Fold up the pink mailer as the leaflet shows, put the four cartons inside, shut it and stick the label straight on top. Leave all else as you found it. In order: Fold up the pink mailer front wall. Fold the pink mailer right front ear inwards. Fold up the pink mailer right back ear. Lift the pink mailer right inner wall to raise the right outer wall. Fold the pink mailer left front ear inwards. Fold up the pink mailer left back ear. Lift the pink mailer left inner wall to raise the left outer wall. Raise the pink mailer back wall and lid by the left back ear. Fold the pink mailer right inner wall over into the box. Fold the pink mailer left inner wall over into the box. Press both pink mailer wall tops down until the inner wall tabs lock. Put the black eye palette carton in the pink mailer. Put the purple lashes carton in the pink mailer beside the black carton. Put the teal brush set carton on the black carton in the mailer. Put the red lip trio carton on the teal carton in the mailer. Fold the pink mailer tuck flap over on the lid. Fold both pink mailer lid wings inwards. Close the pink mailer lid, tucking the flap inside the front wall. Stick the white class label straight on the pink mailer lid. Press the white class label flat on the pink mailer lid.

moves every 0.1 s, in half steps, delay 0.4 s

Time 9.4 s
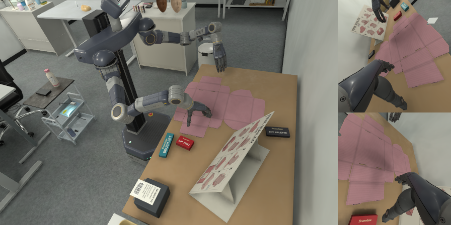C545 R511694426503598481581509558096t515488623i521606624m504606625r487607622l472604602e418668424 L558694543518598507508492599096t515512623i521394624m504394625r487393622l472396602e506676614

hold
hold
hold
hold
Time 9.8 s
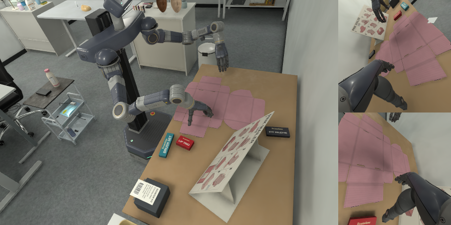C545 R512694426503598481582509557096t515488623i521606624m504606625r487607622l472604602e419668425 L560694543518598507509491599096t515512623i521394624m504394625r487393622l472396602e510676615

hold
R505534495 L507534495
R515572491 L516570489
R519586491 L520584486
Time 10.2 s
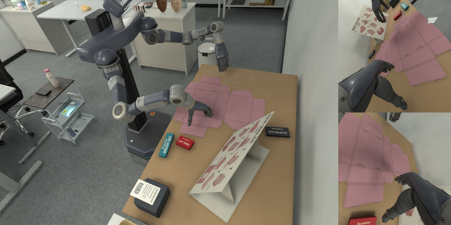C545 R512694426503598481582509557096t515488623i521606624m504606625r487607622l472604602e420668425 L560694543518598507509492599096t515512623i521394624m504394625r487393622l472396602e510676615

R516580489 L518580489
R511566492e506520511 L513566492
R507550495 L507550495
R504534497 L502534498e497506496
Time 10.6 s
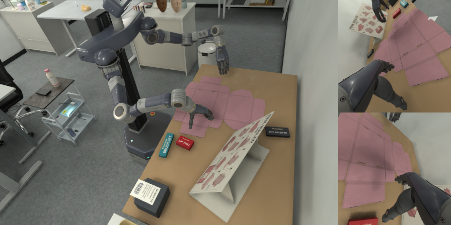C545 R514702425503598481582509557096t515488623i521606624m504606625r487607622l472604602e420672427 L562702542518598507509492599096t515512623i521394624m504394625r487393622l472396602e509679613

R500524500 L500524500500502500500
R498518500 L500518502
R496514503 L496516503
R494512509 L492512512
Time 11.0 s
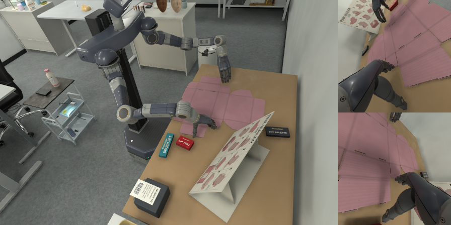C545 R517717423503598481582509557096t515488623i521606624m504606625r487607622l472604602e422677430 L566717540518598507509491599096t515512623i521394624m504394625r487393622l472396602e507685610

R489512520 L489510520
R490510532 L489510530
R490508545 L491508542504500501500m503504502
R493508552m504500501 L495508552i501502501m503506502
